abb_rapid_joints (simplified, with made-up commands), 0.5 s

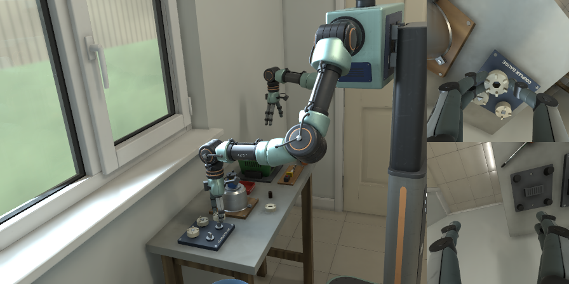R joints 38 15 58 12 -97 -98, 599 -367 164, 0 0 -100, 0 100 0, 126, tips 0 -75 146, 12 74 147, -12 74 147. L joints -2 36 86 36 -85 -48, 402 455 68, -1 0 -100, -70 71 0, 33, tips 0 24 144, 12 -24 146, -12 -26 146. Torso joints 870. Base. Camera -321 1400 745, 57 -75 -33, -81 -57 -10
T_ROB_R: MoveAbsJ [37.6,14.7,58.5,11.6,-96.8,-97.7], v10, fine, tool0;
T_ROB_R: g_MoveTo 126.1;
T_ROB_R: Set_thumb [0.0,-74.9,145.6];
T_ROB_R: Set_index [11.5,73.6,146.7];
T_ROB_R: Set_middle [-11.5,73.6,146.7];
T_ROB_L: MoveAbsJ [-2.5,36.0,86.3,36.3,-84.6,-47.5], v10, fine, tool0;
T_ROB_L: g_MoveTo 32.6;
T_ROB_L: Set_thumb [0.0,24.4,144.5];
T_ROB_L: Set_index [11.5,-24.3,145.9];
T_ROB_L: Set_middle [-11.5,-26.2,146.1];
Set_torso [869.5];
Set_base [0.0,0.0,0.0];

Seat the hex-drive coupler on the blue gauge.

T_ROB_R: MoveAbsJ [37.6,14.7,58.4,11.6,-96.8,-97.7], v10, fine, tool0;
T_ROB_L: MoveAbsJ [-1.5,34.9,84.4,35.2,-83.9,-48.3], v20, fine, tool0;
T_ROB_L: g_MoveTo 17.9;
T_ROB_L: Set_thumb [0.0,-4.8,131.9];
T_ROB_L: Set_index [11.5,-1.3,137.8];
T_ROB_L: Set_middle [-11.5,-2.0,138.1];
Set_base [0.0,-0.1,0.0];
